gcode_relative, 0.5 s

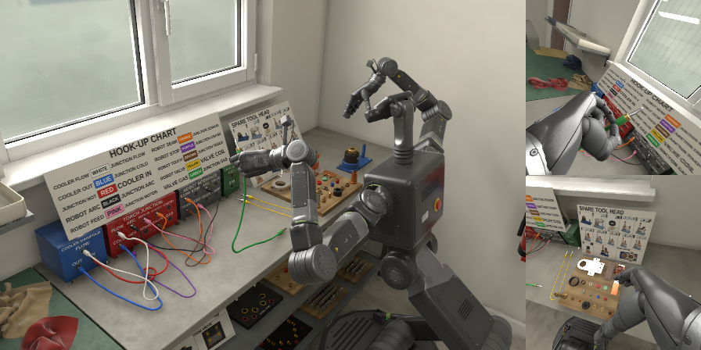R 394 -280 332, -27 55 -79, 94 -3 -34, 96, tips 15 -12 123, 21 106 124, 4 106 125, -13 107 122, -28 104 102. L 404 428 367, 82 -31 -47, -38 -92 -6, 0, tips 18 -38 107, 19 -53 109, 7 -45 63, -10 -43 55, -22 -42 51. Base. Camera -438 1335 974, 56 -68 -47, -76 -65 2

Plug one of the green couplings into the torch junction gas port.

T2 G91 G1 X40.5 Y44.4 Z-91.5 A5.8 B19.7 C11.2 S0.0
